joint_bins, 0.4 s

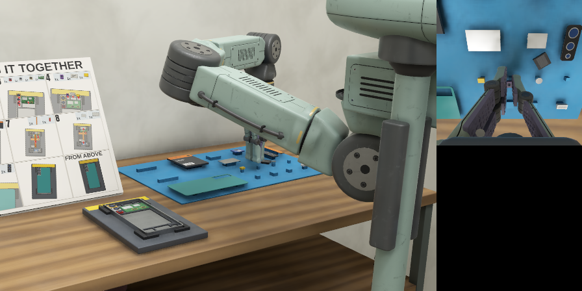R joints -20 107 89 95 73 89 114, 685 -256 41, 0 0 -100, -16 -99 0, 7. Torso joints 617. Base. Camera -332 943 477, 67 -70 -26, -72 -70 3

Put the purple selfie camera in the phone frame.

88 133 112 149 121 136 144 10 128 128 128 128
